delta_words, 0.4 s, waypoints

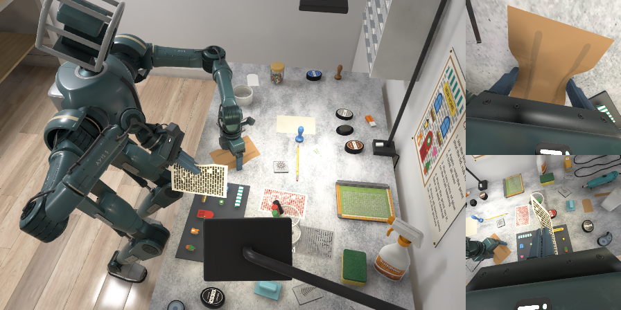R -110 782 679, 69 71 -13, -18 0 -98, 0. L -18 1074 982, 1 100 0, 43 0 -90, 92. Base. Camera 1086, -1 73 68, 100 2 0

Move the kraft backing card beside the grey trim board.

R right 1 open 1 L left 39 down 6 near 10 cw 18 B500500500
